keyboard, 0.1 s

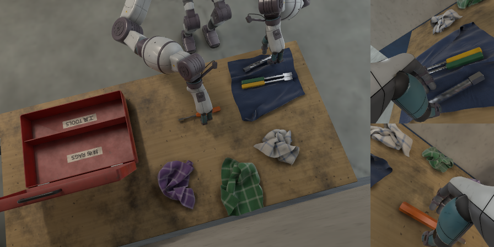R 38 1184 423, -1 100 1, 27 1 -96, 54, tips 21 21 153, 30 95 155, 6 95 154. L 352 1176 694, 0 100 -1, -46 0 89, 34, tips 21 -31 153, 30 -85 154, 6 -85 154. Base. Camera 2020, -3 96 29, 100 4 0

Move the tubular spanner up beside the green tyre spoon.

R> f3 s1 x8 middle 0 -1 0 L> f4 x2
